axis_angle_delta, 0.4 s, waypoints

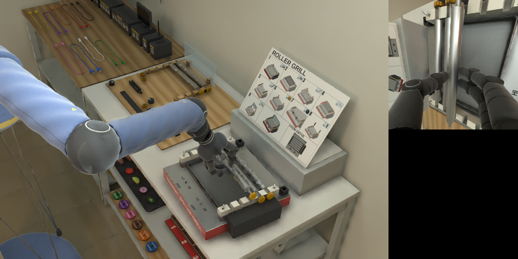R 685 -677 1027, 47 -8 -88, -86 16 -48, 18, tips 0 -21 176, 15 20 178, -15 20 178. Base. Camera -151 -1535 2160, 48 61 -63, 78 -62 0

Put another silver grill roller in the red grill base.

position: 0.0 0.1 -2.9; gripper: 0.3; thumb: 0.0 2.5 -1.1; index: 0.0 -1.9 -0.8; middle: 0.0 -2.0 -0.8
base: 0.0 0.0 0.0
